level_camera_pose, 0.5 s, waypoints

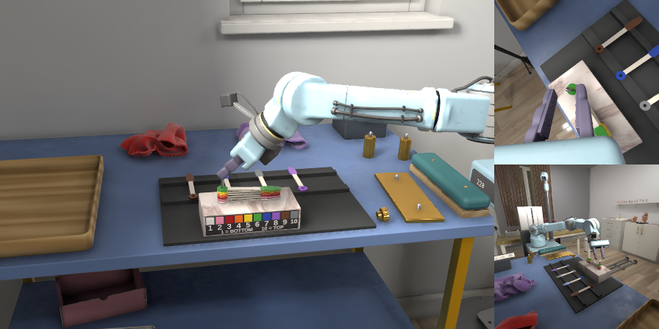R -29 422 940, -66 74 16, 27 3 96, 28. Camera 547, 0 41 91, 100 -1 0
R493605485434574516527503596028

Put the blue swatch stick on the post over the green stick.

R493602490433573493492503600028
